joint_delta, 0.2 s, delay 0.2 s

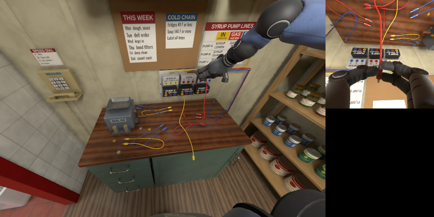R joints 134 68 -110 133 -72 -11 63, 711 -352 1319, 68 7 -73, -4 100 6, 5, tips 0 -15 158, 15 12 160, -15 14 160. Torso joints 778. Base. Camera 138 -19 1603, 75 -10 -65, -13 -99 0

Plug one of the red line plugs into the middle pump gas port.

R547545541561532375489495t500518489i500485491m500484491 T499 B500500500
